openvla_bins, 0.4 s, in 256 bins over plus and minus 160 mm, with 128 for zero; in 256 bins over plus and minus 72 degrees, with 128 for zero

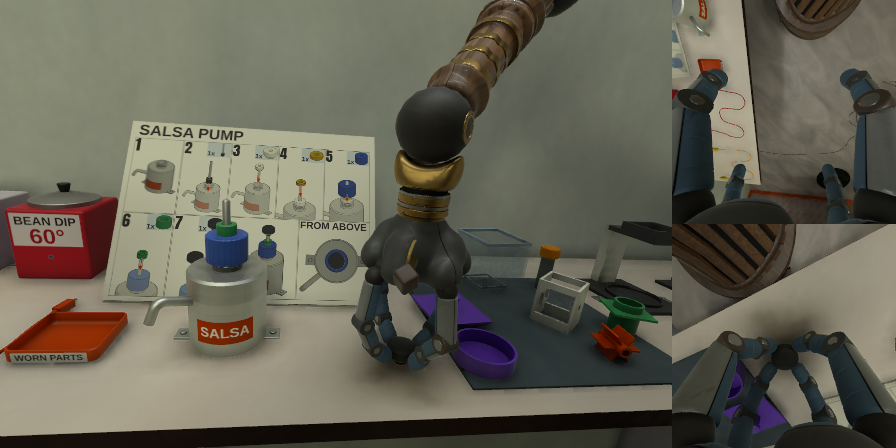R 90 161 458, -6 96 28, -45 -28 85, 38, tips 0 -27 178, 29 0 178, 0 30 178, -29 0 178. L -341 -67 63, -8 93 36, 79 28 -55, 195, tips 0 110 179, 110 0 179, 0 -110 179, -110 0 179. Base. Camera 1062, 7 -96 -28

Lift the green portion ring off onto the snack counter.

128 124 127 128 128 128 68 128 123 129 132 128 129 128 131 129 123 128 129 128 128 128 128 128 128 255 128 128 128 128 128 128 128 128 128 128 128 128 128 128 128
